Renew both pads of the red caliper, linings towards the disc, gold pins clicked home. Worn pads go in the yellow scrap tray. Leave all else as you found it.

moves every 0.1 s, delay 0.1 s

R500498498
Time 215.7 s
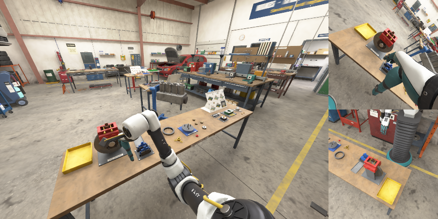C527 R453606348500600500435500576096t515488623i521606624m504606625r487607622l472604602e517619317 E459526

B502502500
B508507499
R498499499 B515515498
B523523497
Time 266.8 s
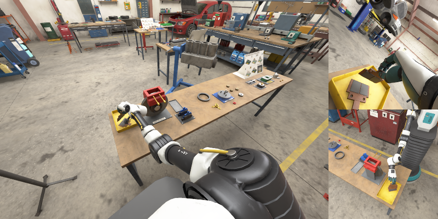C545 R418653397456583533425445538000t515540624i524554625m506555625r490543556l478542551e497613305 E465544

R501510498504500508500
R501512498505500510500
R503514498506500510500
R505514497505500509500
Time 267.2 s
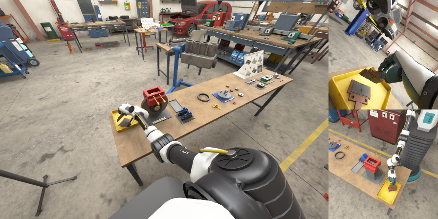C545 R417657397448577537430437535000t515540624i524554625m505555625r490543556l478542551e499613306 E465544

R508513496503500507500
R510513494
R511511493501500501500
R509509492
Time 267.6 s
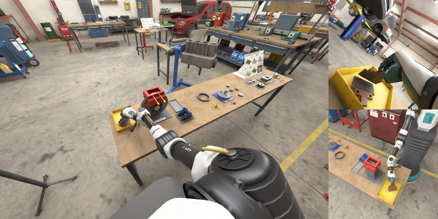C545 R420663396442571541436430532000t515540624i524554625m505555625r490543556l478542551e504613310 E465544

R508507493
R506506495
R504505496
hold
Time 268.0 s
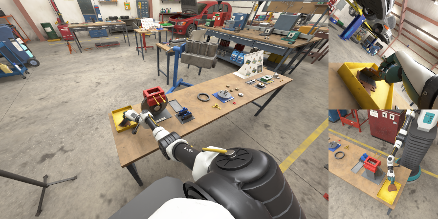C545 R423667395442570541436429531000t515540624i524554625m505554625r490543556l478542551e506615309 E465544

Rm500492496
hold
hold
Rt501511497i498495498m500495498
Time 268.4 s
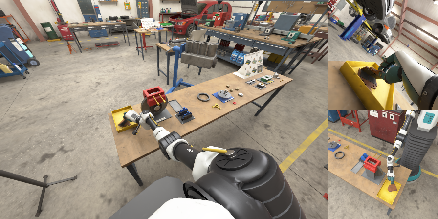C545 R423668394442570541436429531000t515539624i524554625m506554624r490543556l478542551e506614309 E465544

Rt500502500i500499500m500499500
Rt500498500i500502500m500502500
Rt500497500i501504500m500504500
Rt500493499i501509500m500508500r500499501l500499501
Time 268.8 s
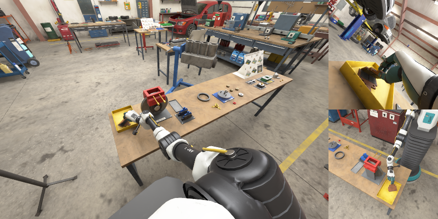C545 R423668394442570541436429531003t514537625i524554625m506555625r490543556l478542551e506614309 E465544

Rt501491499i500510500m500509500r500499502l500498504
Rt501491499r500498506l500499503
Rt501494499r500499504l501498504
Rm500501501r501497504l501498503
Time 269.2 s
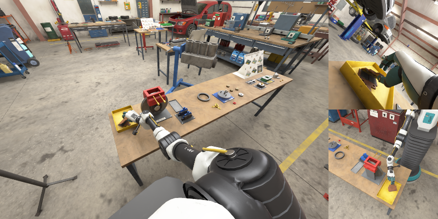C545 R423668394442571541436430531024t515526624i524565625m506564625r490541560l478540555e506614309 E465544

Rr500498503l501499503
Rt501502500r500499503
Rt500503501l501500502
R501498498t500504501
R502498498t500504501r500501501l500500501
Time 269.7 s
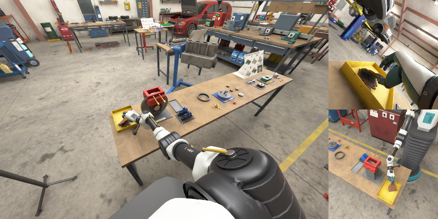C545 R423668394442570541436429531026t515524624i524565625m506565626r490539564l479539558e506614309 E465544

R504498497t500504500r500501501l500501501
R507497495t500504500r500501501
R509494494
R510489493t500503499r500500501
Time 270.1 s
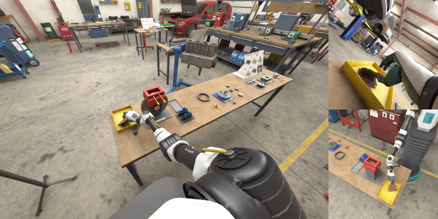C545 R425668393442571541436430531023t515527625i524565625m506565626r490540565l479539559e508617307 E465544

R510482493
R513477491500500499500t500500499
R519477489501500498500
R532483485501501495500
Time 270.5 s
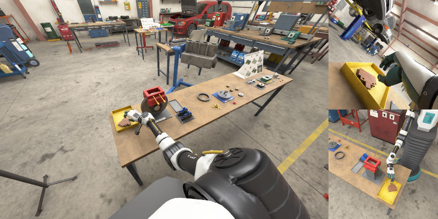C545 R428664392442571541436430531020t516530624i524565625m506565626r490540566l479539560e512623300 E465544

R545493483501503492500t500499501
R556501482501504490500
R563507486500505489500
R566510493499505489500
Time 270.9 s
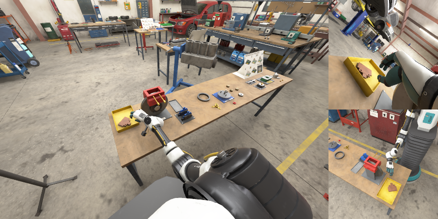C545 R446659385450575543431436533022t515528625i524565625m506565626r490540566l479539560e524631288 E465544

R567512502498506489500
R567512510498507489500
R565509516497507489500
R563504521497508489500
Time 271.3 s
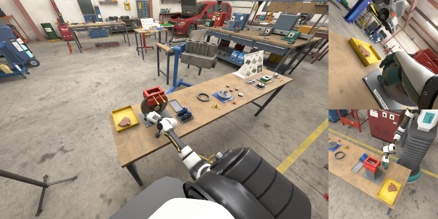C545 R473664386466583545425447540022t515528625i524565625m506565626r490540566l479539560e543632284 E465544

R562499526497510488500
R560492528497512486500
R557484530498514484500
R555476532499517482500
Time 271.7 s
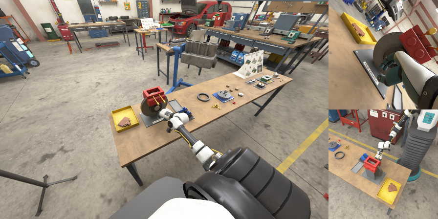C545 R495666393482588544423459549022t515528625i524565625m506565626r490540566l479539560e557626290 E465544

R551472533501520482500
R549472534502522481500
R549476535501523481500
R549484535499523482500
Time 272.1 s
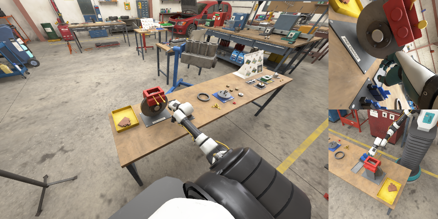C545 R520656408517589543432479570022t515528625i524565625m506565626r490540566l479539560e559621297 E465544

R543492530498519484500
R533498522497514487500
R520500513497508491500
R509500505
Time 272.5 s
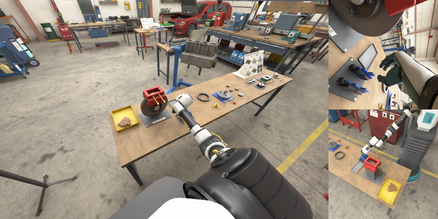C545 R538652419543584534448492585022t515528625i524565625m506565626r490540566l479539560e552618307 E465544

hold
R500498499
R500498499500500500500
hold
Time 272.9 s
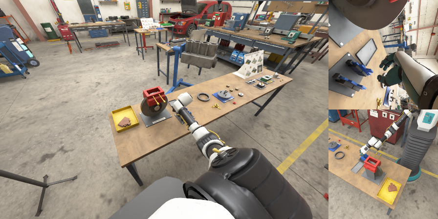C545 R542652421549582530451497587022t515528625i524565625m506565626r490540566l479539560e550617309 E465544

hold
R499502499
R499506499
R499512499500501500500
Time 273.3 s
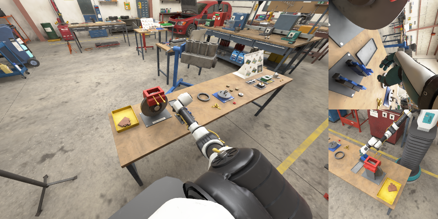C545 R542653421549582530452497587022t515528625i524565625m506565626r490540566l479539560e550617309 E465544

R500515499
R500518500
R500518500
R500515499
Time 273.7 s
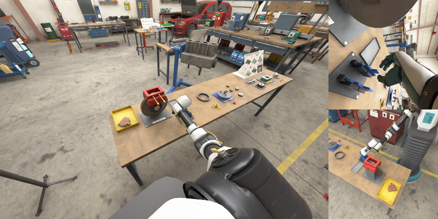C545 R542659421549582529452497588022t515528625i524565625m506565626r490540566l479539560e547618309 E465544

R500510499
R500506499
R499503499
R499501498
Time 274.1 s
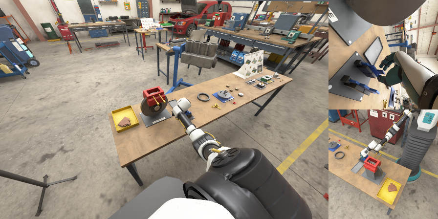C545 R542665422549582529452497588022t515528625i524565625m506565626r490540566l479539560e545618309 E465544

hold
hold
hold
Rt500506500i500496501m501494500
hold
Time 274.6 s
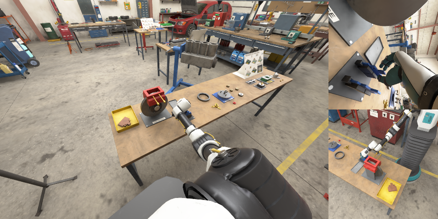C545 R542665421549582529452497588022t515528625i524565625m506565626r490540566l479539560e545618309 E465544

Rt500506500i500495500m500494500
Rt500506499i500493499m500494499
Rt500506500i500493500m500494500
Rm500494500
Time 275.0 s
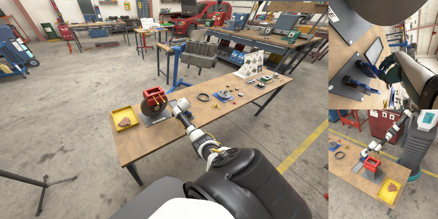C545 R542666421549582529452497588006t515536625i524558625m506557625r490540566l479539560e545618309 E465544

Rt499500500i500495500m500497500
R500498499t500504499i499498499
Rt500510496i499496498m499496497r500500498l500500499
Rt501516494i498495497m499494496r500500497l501500497
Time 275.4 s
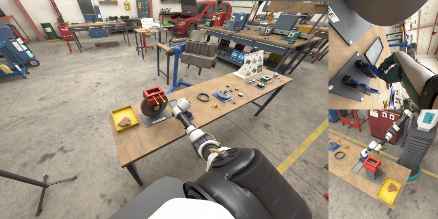C545 R542665422549582529452497588002t515537625i524554626m507554626r490540566l479539560e545618309 E465544

Rt501516494i499494497m499493496
Rr500500497
Rt501514495r500500497l501500497
R500495499i498494498
R500493499r500500497
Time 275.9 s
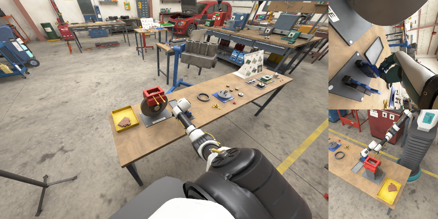C545 R542666421549582529452497588000t515539624i524554625m506554625r490540562l479539556e545618309 E465544

R500488499r500500497l500500498
R499483498
R499477498
R499472499r500501498l500501498
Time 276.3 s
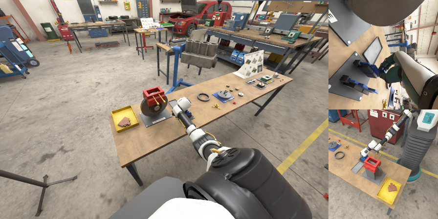C545 R542663421549582529452497588000t515539624i523554625m506554625r490540559l479539553e546618308 E465544

R500463499
R499456499
R496450498r499501499l500501499
R491448498499498499500
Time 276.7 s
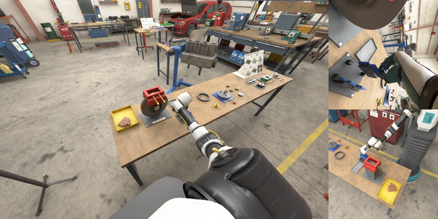C545 R542650421549582530452497588000t515539624i523555625m506554625r491540557l479540552e550616309 E465544

R482447496499495498500
R474447494499493497500r500502500l500501500
R469446489499491497500
R467446486500489497500
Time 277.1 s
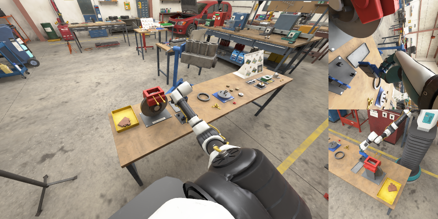C545 R536631421550581532447499585000t515539624i523555625m506554625r490541556l478541551e550613313 E465544

R467445483500488497500
R467447481500489497500
R465448483499491498500
R461451485499493499500
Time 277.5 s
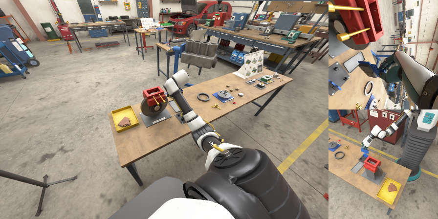C545 R525613416548579538436501577000t515539624i523555625m506554625r490543556l478542551e544611317 E465544

R455455491499494500500
R450462496499495500500
R446472501501496499500
R443483505503497498500
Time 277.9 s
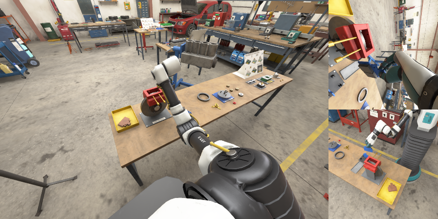C545 R506594412544579542429503570000t515539624i523555625m506554625r490543556l478542551e524606323 E465544

R444496508505497498500
R447503509506497498500
R460507507505497498500t499514495r500501499
R473505504504498498500
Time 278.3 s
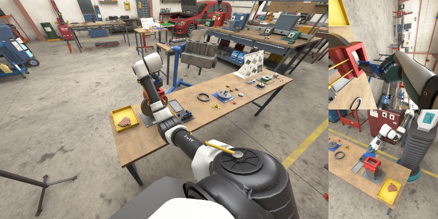C545 R487591415545576547426502567000t516539624i523555625m506554625r490543556l478542551e503601320 E465544

R487502501
R495500499
R499498499501499501500
hold
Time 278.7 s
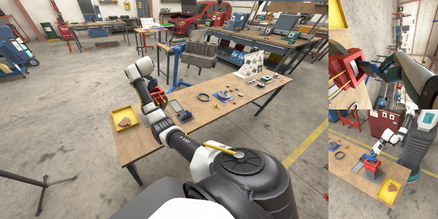C545 R478593418545573551425501566000t515539624i523555625m506554625r490544556l478542551e498600319 E465544

hold
hold
R500501497499498498500
R500505496499496497500
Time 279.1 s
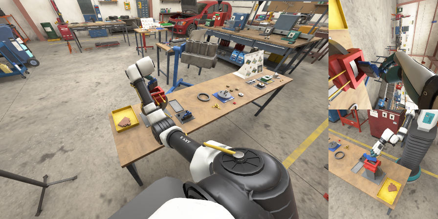C545 R478593418544573552424500565000t515539624i523555625m506554625r490544556l478542551e499600319 E465544

R501509496499496498500
R500509497499497499500
R499507498498498500500
R498505499497499502500
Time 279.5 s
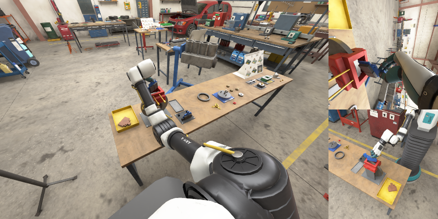C545 R478597417544573552421503562000t515539624i523555625m506554625r490544556l478542551e500602318 E465544

R500503501495500504500
R502502503494502505500
R502501505495507505500
R500499506497513504500
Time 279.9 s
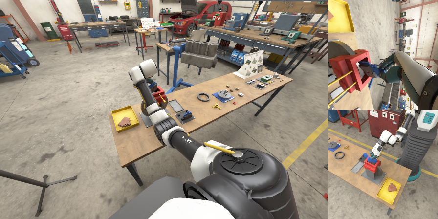C545 R478600418541578548421504561000t515539624i523555625m506554625r490544556l478542551e502601320 E465544

R497498506498517502500
R496498506499519501500
R496499506500518501500
R496500506502515502500
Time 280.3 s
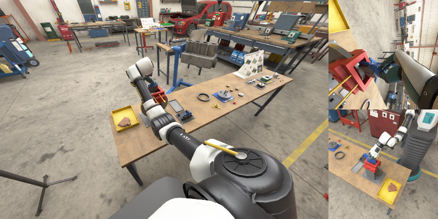C545 R478601421546581535435503576000t515539624i523555625m506554625r490544556l478542551e497595321 E465544

R497502506503510502500
R498504504503504502500
R498506502
R499508500
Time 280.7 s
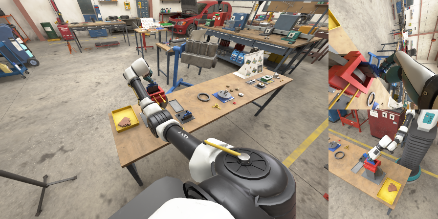C545 R477603424549582530447500585000t515539624i523555625m506554625r490544556l478542551e495592322 E465544

R499507499501500500500
R500504498
R499501498
hold
